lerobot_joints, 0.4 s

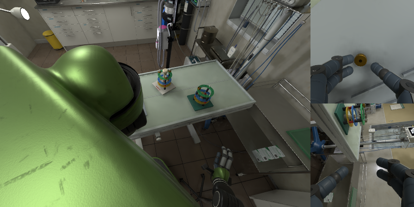R joints -25 -35 144 0 -68 1, 407 -71 198, 90 40 -17, 16 7 99, 49, tips 0 -34 145, 12 33 146, -12 33 146. L joints 82 15 92 29 -82 131, 201 724 47, -3 -2 -100, 86 51 -3, 29, tips 0 24 145, 12 -23 147, -12 -23 147. Torso joints 655. Base. Head 52 57. Camera 74 57 812, 34 43 -84, 79 -62 0
{"right_j1.pos": -24.6, "right_j2.pos": -35.3, "right_j3.pos": 143.7, "right_j4.pos": -0.1, "right_j5.pos": -68.1, "right_j6.pos": 0.5, "right_grip.pos": 39, "right_thumb_x.pos": 0.0, "right_thumb_y.pos": -33.6, "right_thumb_z.pos": 145.2, "right_index_x.pos": 11.5, "right_index_y.pos": 32.8, "right_index_z.pos": 146.4, "right_middle_x.pos": -11.5, "right_middle_y.pos": 32.8, "right_middle_z.pos": 146.4, "left_j1.pos": 82.1, "left_j2.pos": 15.4, "left_j3.pos": 91.6, "left_j4.pos": 29.4, "left_j5.pos": -82.0, "left_j6.pos": 130.7, "left_grip.pos": 23, "left_thumb_x.pos": 0.0, "left_thumb_y.pos": 23.6, "left_thumb_z.pos": 145.3, "left_index_x.pos": 11.5, "left_index_y.pos": -22.7, "left_index_z.pos": 146.5, "left_middle_x.pos": -11.5, "left_middle_y.pos": -23.0, "left_middle_z.pos": 146.6, "t1.pos": 655.1, "forward.pos": 0.0, "left.pos": 0.0, "turn_left.pos": 0.0, "pan.pos": 51.9, "tilt.pos": 56.6}

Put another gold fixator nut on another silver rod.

{"right_j1.pos": -24.6, "right_j2.pos": -35.3, "right_j3.pos": 143.7, "right_j4.pos": -0.1, "right_j5.pos": -68.1, "right_j6.pos": 0.5, "right_grip.pos": 39, "right_thumb_x.pos": 0.0, "right_thumb_y.pos": -33.8, "right_thumb_z.pos": 145.2, "right_index_x.pos": 11.5, "right_index_y.pos": 33.1, "right_index_z.pos": 146.4, "right_middle_x.pos": -11.5, "right_middle_y.pos": 33.1, "right_middle_z.pos": 146.4, "left_j1.pos": 82.3, "left_j2.pos": 14.7, "left_j3.pos": 89.1, "left_j4.pos": 30.0, "left_j5.pos": -79.2, "left_j6.pos": 128.9, "left_grip.pos": 24, "left_thumb_x.pos": 0.0, "left_thumb_y.pos": 23.7, "left_thumb_z.pos": 145.3, "left_index_x.pos": 11.5, "left_index_y.pos": -22.5, "left_index_z.pos": 146.4, "left_middle_x.pos": -11.5, "left_middle_y.pos": -23.1, "left_middle_z.pos": 146.6, "t1.pos": 655.1, "forward.pos": 0.0, "left.pos": -0.1, "turn_left.pos": 0.0, "pan.pos": 51.9, "tilt.pos": 56.6}
